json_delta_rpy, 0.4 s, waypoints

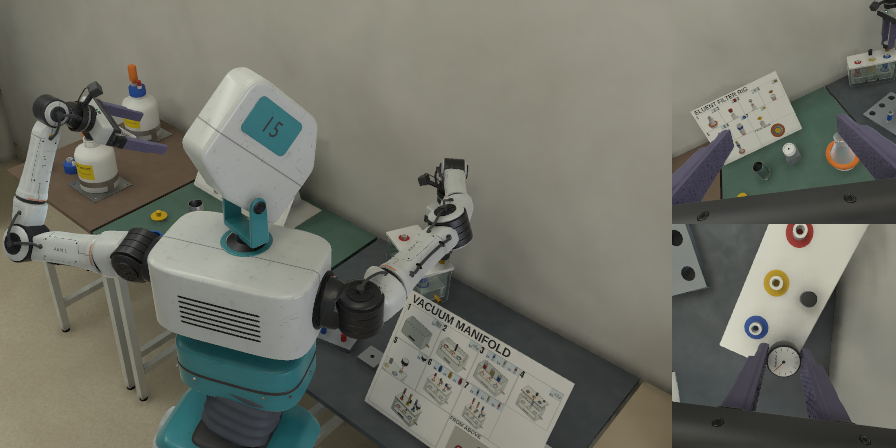R 635 -304 162, 1 1 -100, 86 -51 0, 38. L 411 414 506, 74 -43 -51, -59 -78 -20, 128. Base. Camera -986 -523 1416, 77 25 -59, 32 -95 2

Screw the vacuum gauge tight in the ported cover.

{"right": {"position": {"x": -2.6, "y": -1.8, "z": 0.1}, "rotation": {"roll": -0.4, "pitch": 0.6, "yaw": -31.0}, "grip": 0.22}, "left": {"position": {"x": -0.9, "y": -0.3, "z": 0.6}, "rotation": {"roll": 0.0, "pitch": -0.1, "yaw": 0.0}}, "base": {"forward": -0.1, "left": 0.0, "turn_left": 0.0}}
